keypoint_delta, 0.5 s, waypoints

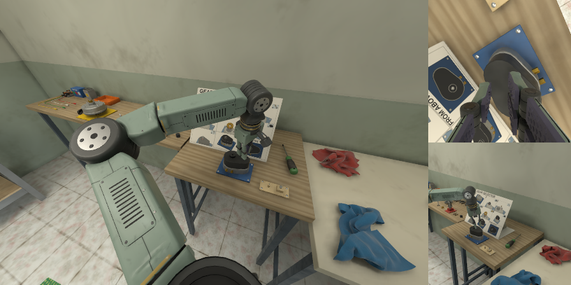R 122 380 421, 6 97 22, -80 18 -58, 20. Base. Camera 1357, 0 62 78, 100 0 0

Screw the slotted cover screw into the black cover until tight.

R526512457487477553557493526 B500500500
